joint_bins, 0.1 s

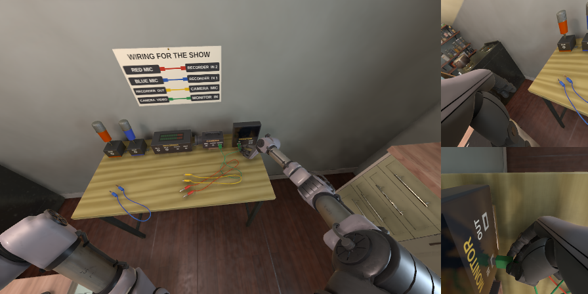R joints 14 45 64 73 -52 139, 561 -604 47, 96 23 -19, -19 1 -98, 4, tips 14 39 124, 22 59 126, 5 56 126, -12 43 56, -28 40 50. L joints 40 -19 104 -30 -103 11, 586 205 310, 9 -4 -100, -93 -36 -7, 96, tips 15 12 123, 26 -105 124, 5 -106 125, -16 -106 122, -40 -102 103. Torso joints 649. Base. Head -46 49. Camera 214 -56 780, 46 -47 -75, -72 -70 0

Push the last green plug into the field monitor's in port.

131 128 125 128 127 127 0 128 130 126 128 126 128 128 127 127 128 128 128 128 128 128 128 128 128 128 128 128 255 128 128 128 128 128 128 128 128 128 128 128 128 128 128 128 128 128 128 128 128 128
